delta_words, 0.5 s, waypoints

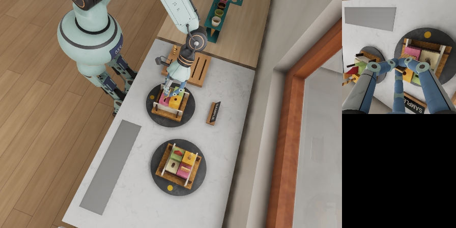R 40 753 436, -35 86 -37, 56 51 65, 2, tips 0 -8 146, 6 2 146, -11 6 147. Base. Camera 1734, 6 91 41, 100 -7 0

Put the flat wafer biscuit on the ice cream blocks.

R right 1 down 9 near 1 tipaway 0 close 2t500508496i490496494m514493492 B500500500
